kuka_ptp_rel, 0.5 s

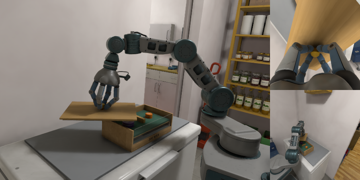R joints 42 -74 35 61 -13 74 -64, 601 189 178, 12 15 -98, -32 94 10, 23, tips 0 -20 157, 21 0 157, 0 22 157, -21 0 157. Torso joints 572. Base. Camera 76 836 465, 48 -84 -25, -86 -50 6

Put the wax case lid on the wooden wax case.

PTP_REL {A1 10.82, A2 -2.80, A3 -4.93, A4 8.17, A5 -16.00, A6 -1.75, A7 -13.23}
GRIP(7.9)
